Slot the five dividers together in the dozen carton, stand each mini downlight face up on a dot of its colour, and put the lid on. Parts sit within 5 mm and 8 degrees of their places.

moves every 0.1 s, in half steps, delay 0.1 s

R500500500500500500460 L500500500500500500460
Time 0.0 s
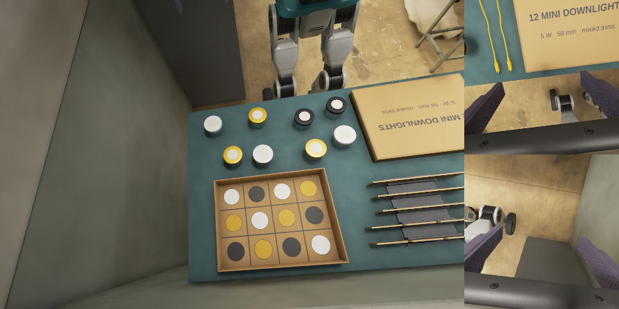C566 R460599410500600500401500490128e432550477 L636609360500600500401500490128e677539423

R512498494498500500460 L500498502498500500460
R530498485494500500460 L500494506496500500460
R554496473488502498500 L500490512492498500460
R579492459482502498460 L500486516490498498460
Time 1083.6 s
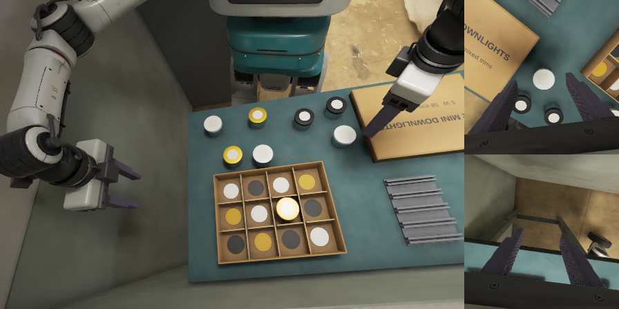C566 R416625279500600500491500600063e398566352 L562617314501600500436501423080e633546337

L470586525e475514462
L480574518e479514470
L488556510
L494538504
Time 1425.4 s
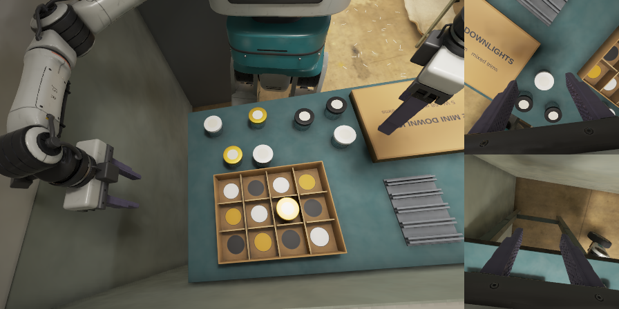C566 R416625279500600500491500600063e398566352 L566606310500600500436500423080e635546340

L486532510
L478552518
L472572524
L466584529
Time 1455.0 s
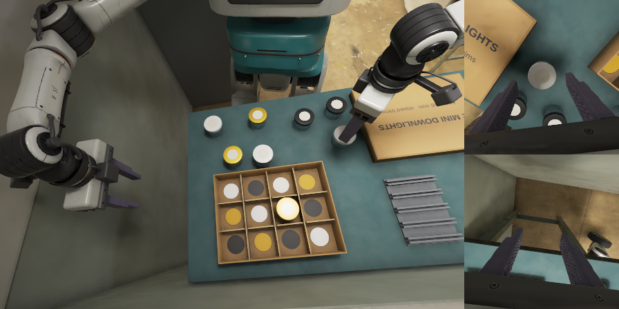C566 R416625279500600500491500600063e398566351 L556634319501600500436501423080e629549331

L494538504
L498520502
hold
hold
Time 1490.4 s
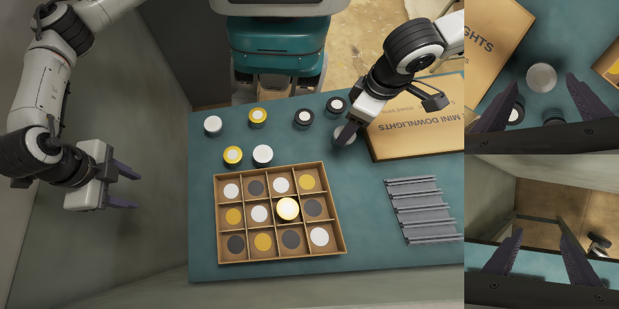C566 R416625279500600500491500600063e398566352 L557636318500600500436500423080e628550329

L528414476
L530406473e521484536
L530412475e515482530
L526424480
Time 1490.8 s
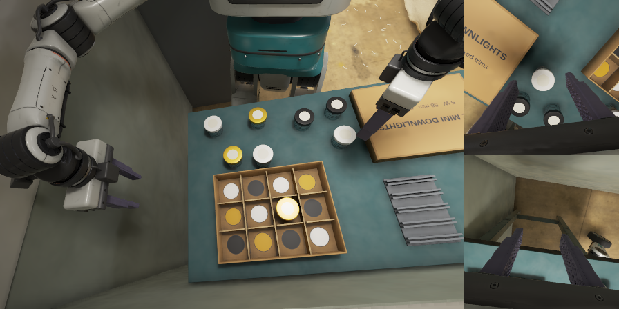C566 R416625279500600500491500600063e398566352 L563617313500600500436499423080e633548337

L520444484
L512464490
L506482494
hold
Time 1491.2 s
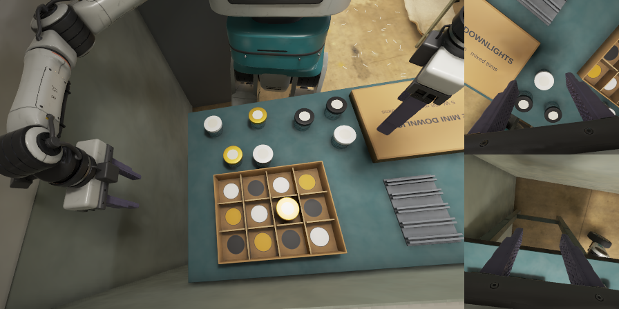C566 R416625279500600500491500600063e398566352 L566606310500600500436500423080e635546340

hold
hold
hold
L494516506
L486534512
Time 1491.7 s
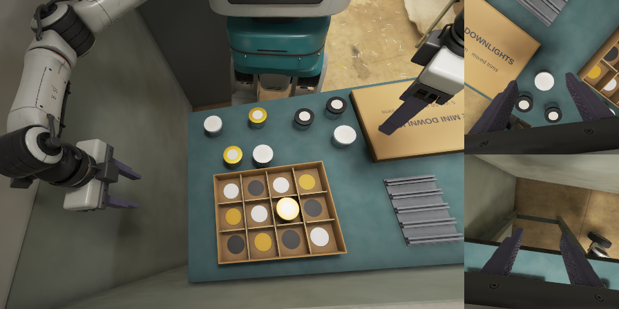C566 R416625279500600500491500600063e398566351 L566606310500600500436500423080e635546340

L478554518
L470570525
L464584529e481504470
L464590529e475502464
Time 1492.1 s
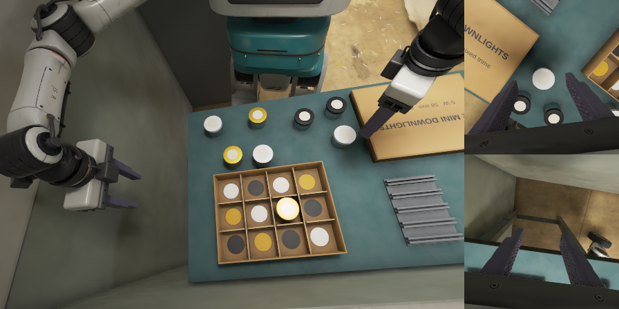C566 R416625279500600500491500600063e398566351 L561619315501600500436500423080e633547337

L470586525e475508464
L480574518e477514468
L488556510
L494538504
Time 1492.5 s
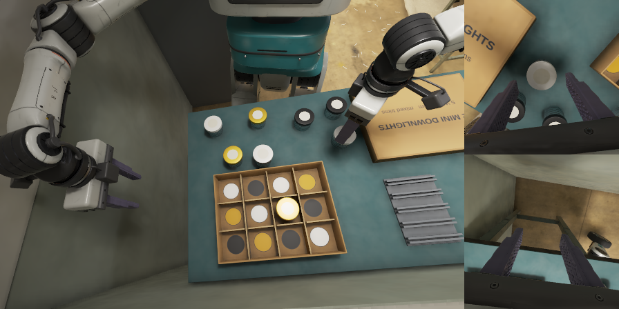C566 R416625279500600500491500600063e398566351 L555637320501600500436501423080e627548329

L498520502
hold
L500500500
hold
hold
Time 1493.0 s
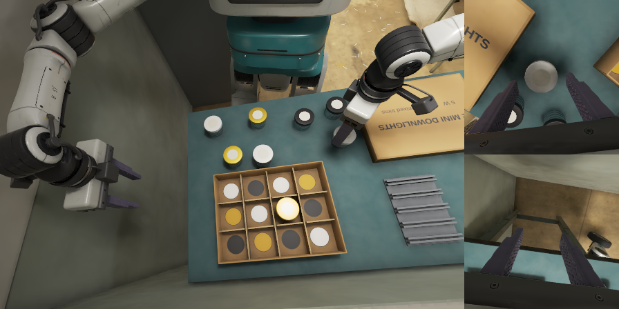C566 R416625279500600500491500600063e398566352 L555641320500600500436500423080e626550327

hold
L506484496
L512466492
L518448486
L524430480
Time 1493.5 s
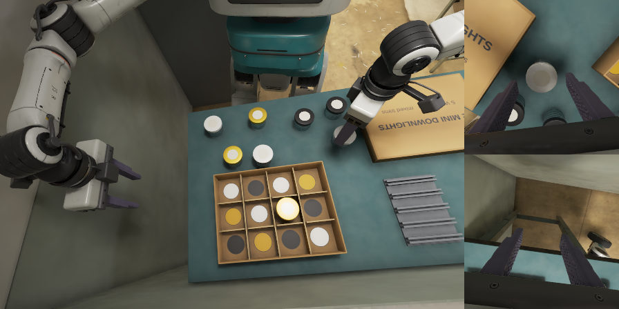C566 R416625279500600500491500600063e398566352 L556637319500600500436500423080e628550329

L528414476
L532406473
L530412475
L524424480
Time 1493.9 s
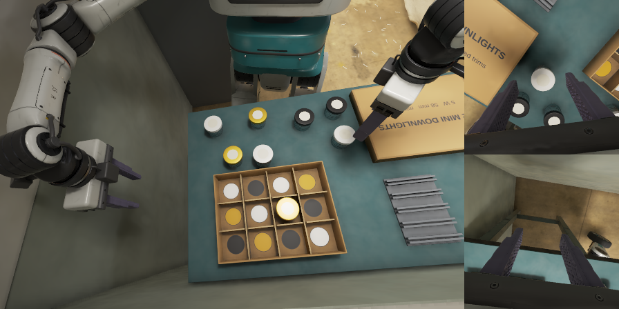C566 R416625279500600500491500600063e398566352 L562619314500600500436500423080e634548337

L518444484
L512464490
L508484496
L502494498500500500500
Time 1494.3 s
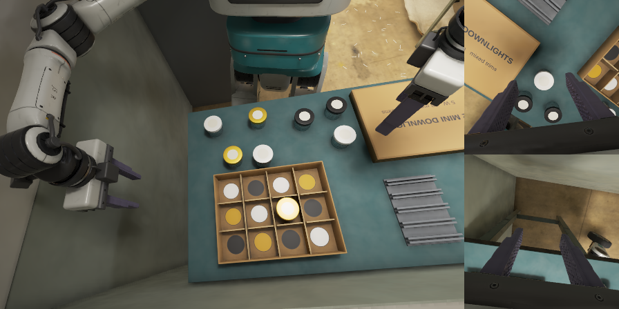C566 R416625279500600500491500600063e398566352 L566606311500600500436500423080e635547340

hold
hold
L494516504
L486534510
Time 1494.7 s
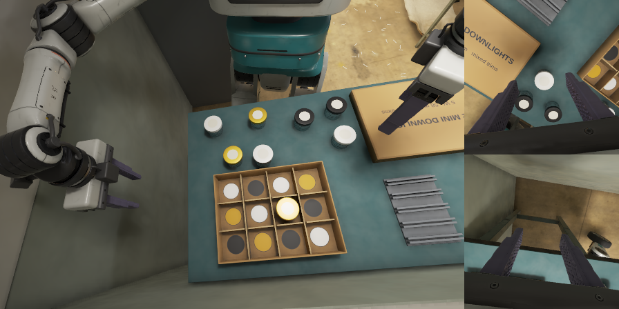C566 R416625279500600500491500600063e398566352 L566606310500600500436500423080e635547340

L478554518e492502488
L470570525e488500482
L466584529e482504472
L466592529e475508464
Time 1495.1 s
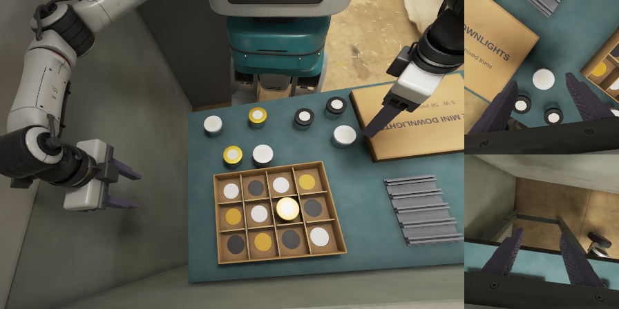C566 R416625279500600500491500600063e398566351 L562617314500600500436500423080e633547337

L470586525
L478574518
L488556510
L494540504
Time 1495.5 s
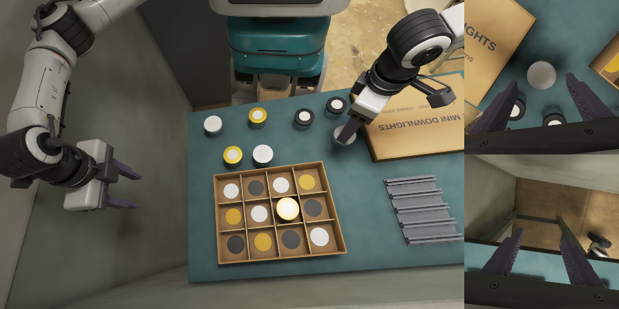C566 R416625279500600500491500600063e398566351 L556635319501600500436500423080e627550329

L498520502
hold
L500500500
hold
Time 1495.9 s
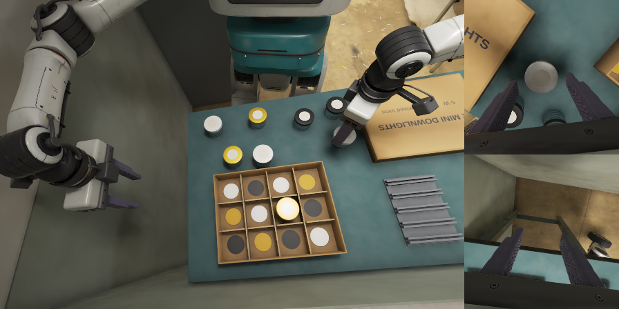C566 R416625279500600500491500600063e398566351 L555641320500600500436500423080e626552327

hold
hold
L506484496
L512466492
L518446486
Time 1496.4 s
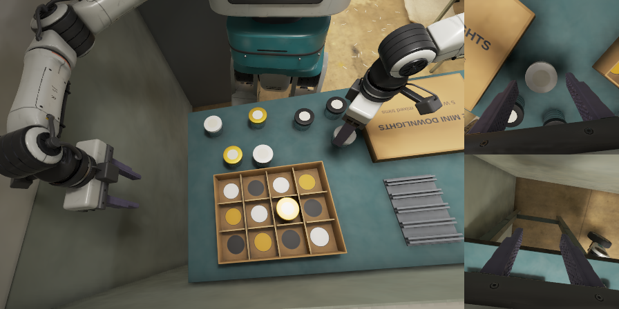C566 R416625279500600500491500600063e398566352 L556639319500600500436500423080e627551328

L524430480e521482534
L528414476
L532406473
L530412475
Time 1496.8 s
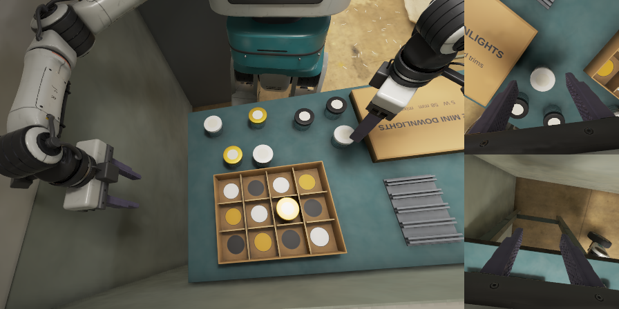C566 R416625279500600500491500600063e398566352 L561622315500600500436500423080e632549335

L526426480
L518446486
L512464490
L506482494
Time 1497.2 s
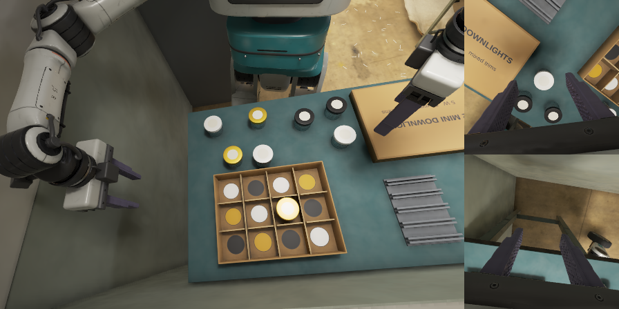C566 R416625279500600500491500600063e398566352 L566607311499600500436500423080e635547340

hold
L500500500
hold
L500502500
L494516504
L486532510e496498494
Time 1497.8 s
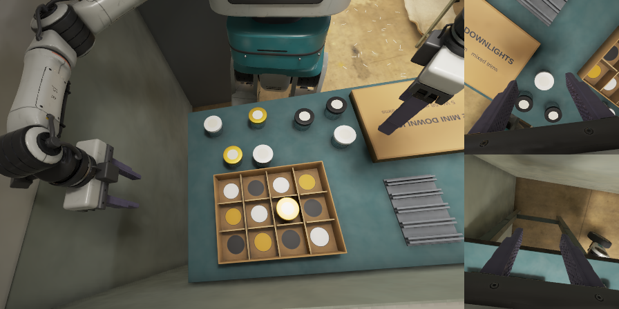C566 R416625279500600500491500600063e398566351 L566606310500600500436500423080e635547340

L478552518e492500488
L470570525e488502480
L466586529e482504472
L465590531
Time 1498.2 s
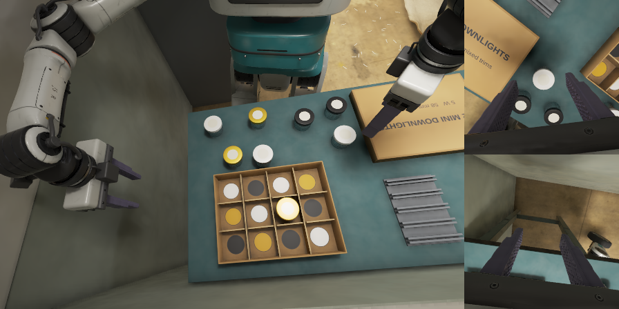C566 R416625279500600500491500600063e398566352 L562617314500600500436500423080e633547337

L470584527
L480574518
L488556508
L494540504
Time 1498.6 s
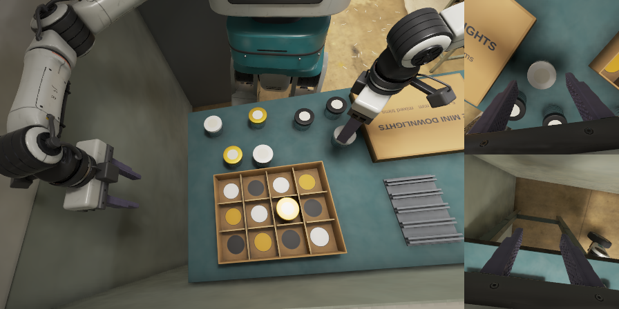C566 R416625279500600500491500600063e398566351 L556635319501600500436500423080e628549329

L498520502
hold
L500500500
hold
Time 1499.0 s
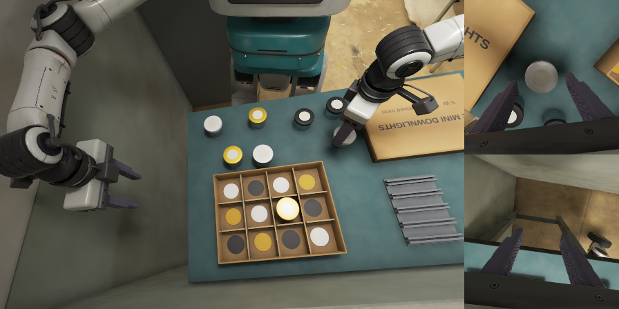C566 R416625279500600500491500600063e398566351 L555641320500600500436500423080e626551327

hold
hold
L504484496
L510466490
L518446484
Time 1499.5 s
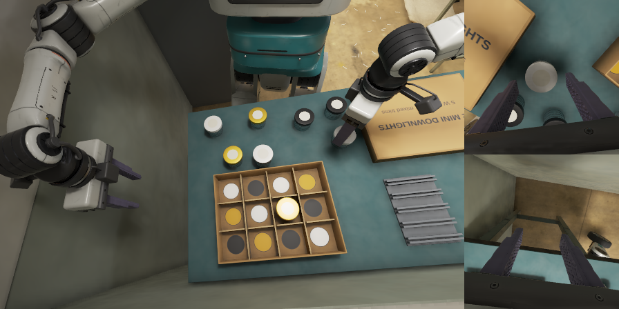C566 R416625279500600500491500600063e398566352 L555638319500600500436500423080e627551328

L524430482e525484536
L530414477e523484538
L532406473e521484536
L530412475
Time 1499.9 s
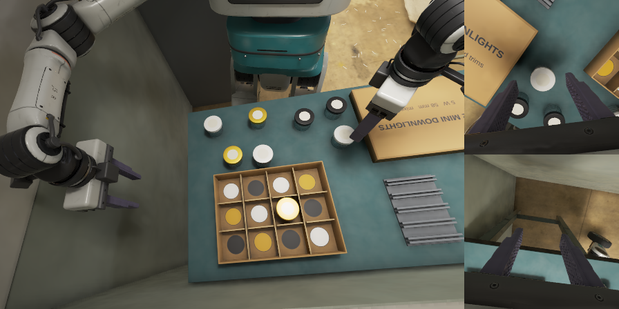C566 R416625279500600500491500600063e398566352 L561622315500600500436500423080e632549335

L526426480
L520446484
L512464488
L506482496
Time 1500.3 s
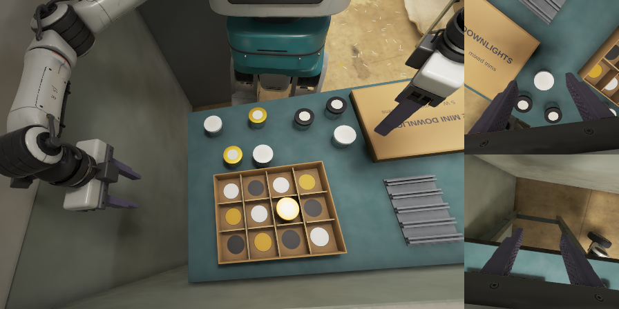C566 R416625279500600500491500600063e398566352 L566607311499600500436500423080e635547340

L502494498
hold
hold
L494516506
L486534512
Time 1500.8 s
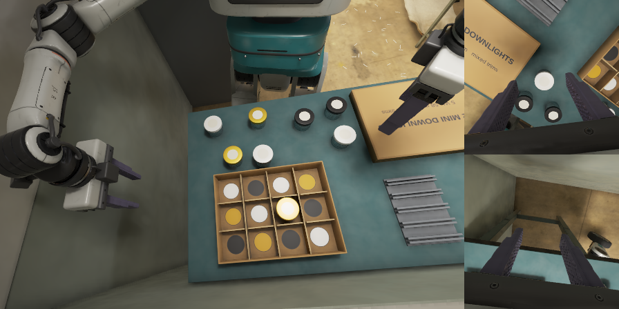C566 R416625279500600500491500600063e398566352 L566606310500600500436500423080e635546340

L476554518
L470570525e484500478
L466584529e480500472
L464590529
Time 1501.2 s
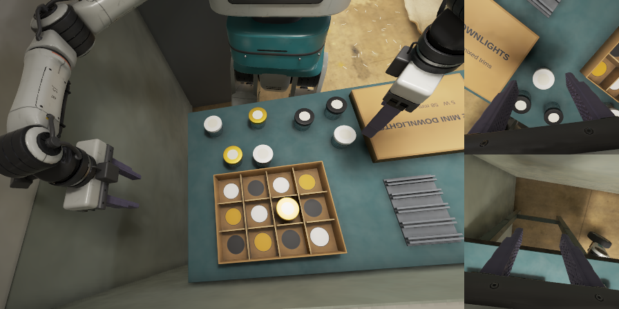C566 R416625279500600500491500600063e398566351 L562617314500600500436500423080e633547337

L470586525
L480574516
L488556510
L494540506
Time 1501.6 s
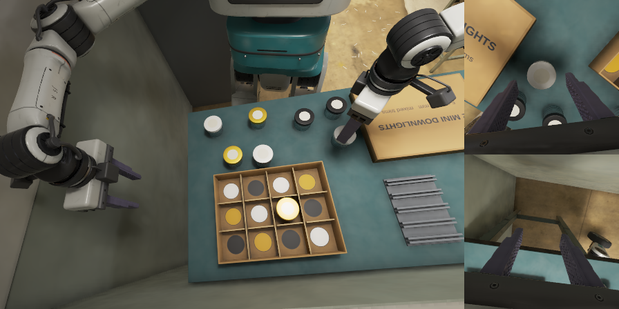C566 R416625279500600500491500600063e398566351 L556635319501600500436500423080e627549329

L498520500
hold
L500500500
hold
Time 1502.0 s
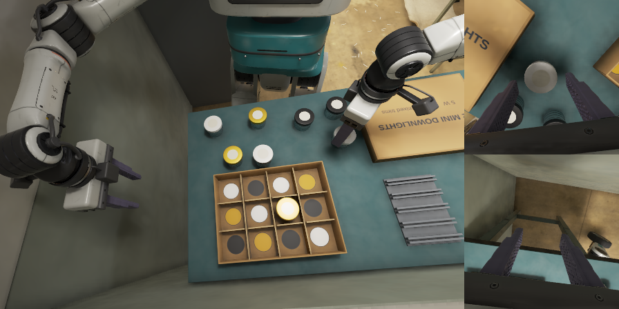C566 R416625279500600500491500600063e398566351 L555641320500600500436500423080e626551327

L500496500
L504484496
L510468492e508488516
L518448486e518484528
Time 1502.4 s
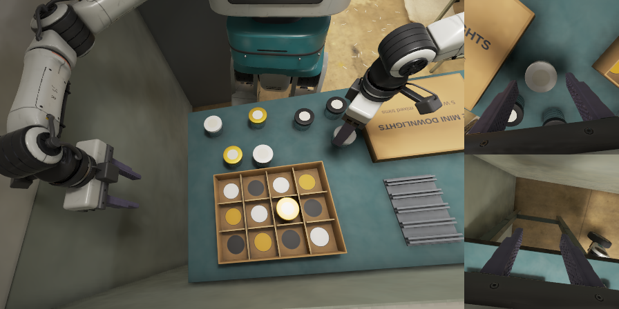C566 R416625279500600500491500600063e398566352 L555638319500600500436500423080e627551328

L524430480e525486536
L530414475e527488540
L532406473
L530412475
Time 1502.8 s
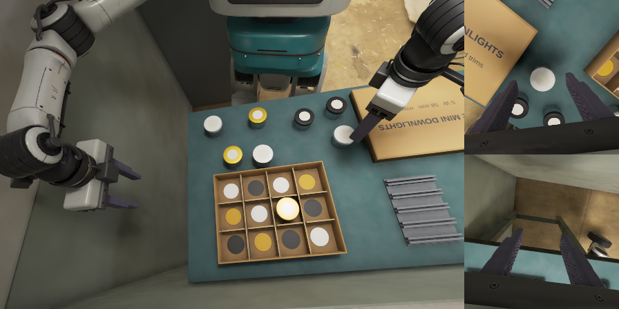C566 R416625279500600500491500600063e398566352 L561622315499600500436499423080e632548335

L526424480
L520444484
L512464488
L506484494
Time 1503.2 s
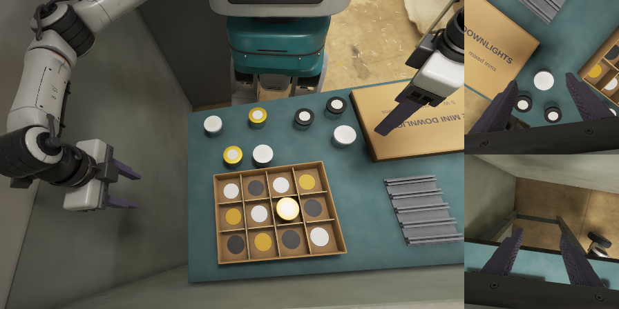C566 R416625279500600500491500600063e398566352 L566607311499600500436500423080e635547340

L502494498
hold
hold
L494516506
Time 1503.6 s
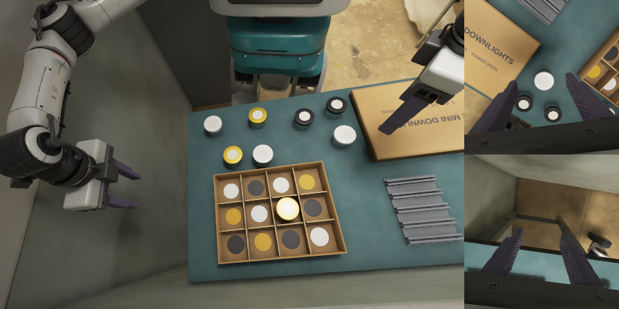C566 R416625279500600500491500600063e398566352 L566606310500600500436500423080e635546340

L486534512
L478554518e488498486
L470570525
L466584529500500500500
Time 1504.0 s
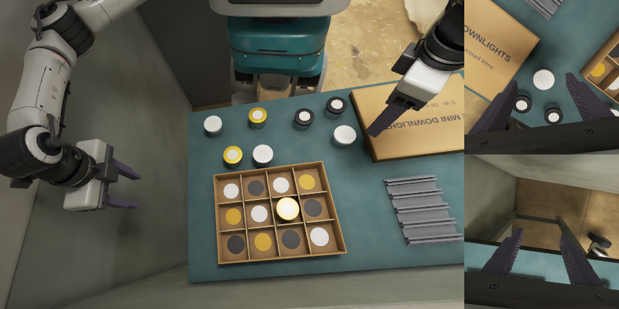C566 R416625279500600500491500600063e398566351 L563615313500600500436500423080e634546339

L464592529
L470586525
L478574518e475510468
L488556510
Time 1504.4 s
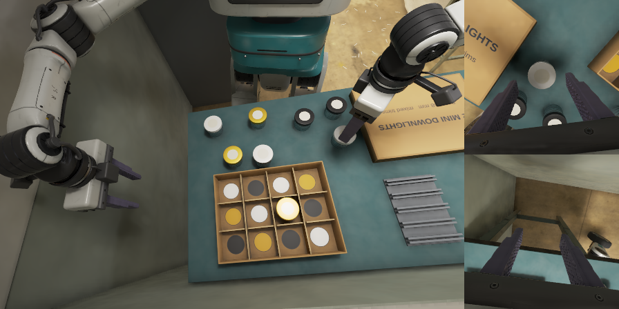C566 R416625279500600500491500600063e398566351 L556634319501600500436501423080e628548330

L496538506
L500520502
hold
hold
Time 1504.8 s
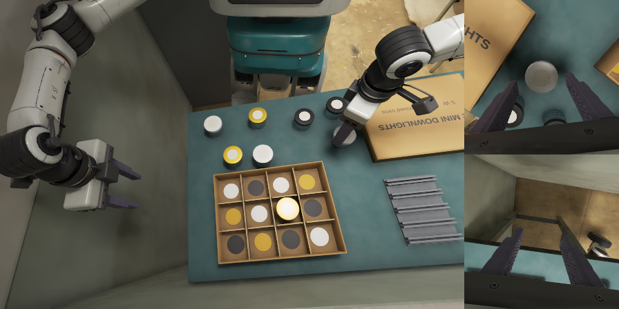C566 R416625279500600500491500600063e398566351 L555641320500600500436500423080e626550327

L500500500
L500498500
L504486496
L510468490
L518446484
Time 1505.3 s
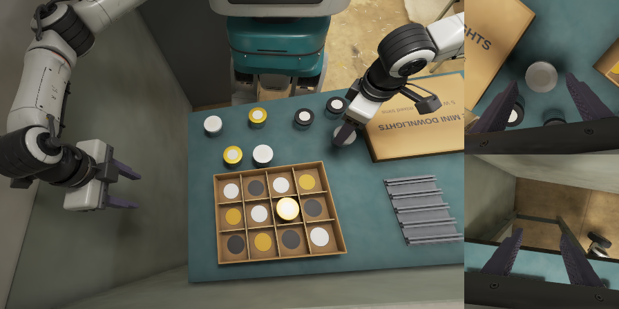C566 R416625279500600500491500600063e398566352 L556639319500600500436500423080e627550328

L524430482
L528414478e527482540
L532406473
L530412475
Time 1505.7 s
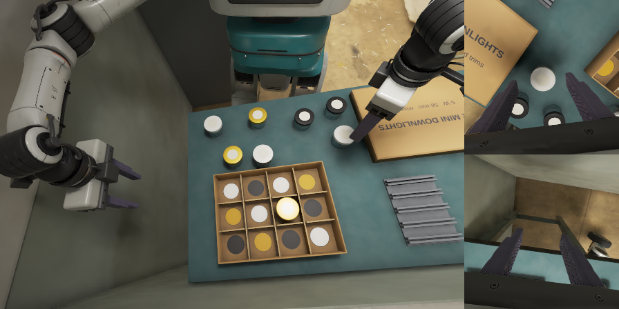C566 R416625279500600500491500600063e398566352 L561622315500600500436500423080e632548335

L526426480
L518444484
L512464488
L506482494
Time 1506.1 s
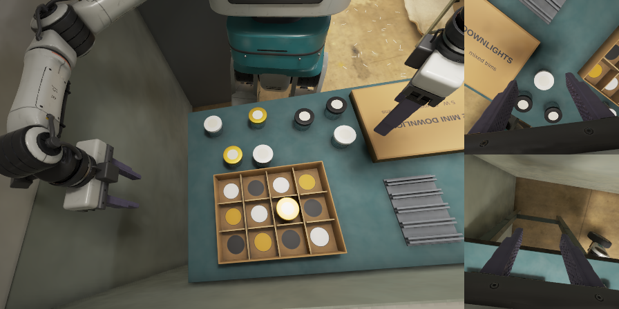C566 R416625279500600500491500600063e398566352 L566607311500600500436500423080e635546340

hold
hold
hold
L494516506
L486534512
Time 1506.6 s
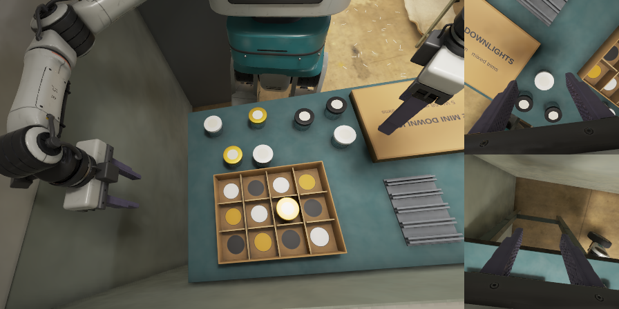C566 R416625279500600500491500600063e398566352 L566606310500600500436500423080e635546340

L478554518e494502488
L470570525e490500482
L466584529e482504472
L464592529e475508462
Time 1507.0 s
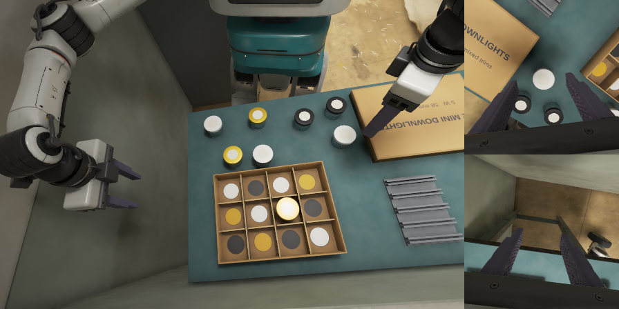C566 R416625279500600500491500600063e398566352 L562617314501600500436500423080e633546337

L470586525e475512462
L478574518e475514466
L488556510
L496538504
